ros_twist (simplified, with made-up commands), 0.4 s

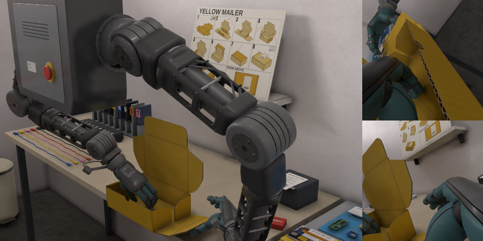R 248 -217 825, -11 90 -43, 86 31 41, 96, tips 15 -14 122, 21 105 124, 4 106 126, -13 107 122. L 216 37 777, 38 1 -92, -8 100 -2, 58, tips 12 -12 124, 17 -87 125, 4 -83 125, -12 -84 121. Base. Camera -525 -1048 1440, 62 73 -29, 76 -65 -1

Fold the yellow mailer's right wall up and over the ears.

right_twist: {linear: {x: 0.050, y: 0.059, z: 0.012}, angular: {x: 0.03, y: 0.70, z: -0.02}}
right_gripper: {position: 0.096}
right_thumb: {thumb_x: 0.001, thumb_y: 0.004, thumb_z: 0.001}
right_index: {index_x: 0.000, index_y: 0.000, index_z: 0.000}
right_middle: {middle_x: 0.000, middle_y: 0.000, middle_z: 0.000}
right_ring: {ring_x: 0.000, ring_y: 0.000, ring_z: 0.000}
left_twist: {linear: {x: 0.000, y: 0.000, z: 0.000}, angular: {x: 0.00, y: 0.00, z: 0.00}}
left_gripper: {position: 0.057}
left_thumb: {thumb_x: 0.000, thumb_y: 0.000, thumb_z: 0.000}
left_index: {index_x: 0.000, index_y: 0.000, index_z: 0.000}
left_middle: {middle_x: 0.000, middle_y: 0.000, middle_z: 0.000}
left_ring: {ring_x: 0.000, ring_y: 0.000, ring_z: 0.000}
cmd_vel: {linear: {x: 0.000, y: 0.000}, angular: {z: 0.000}}
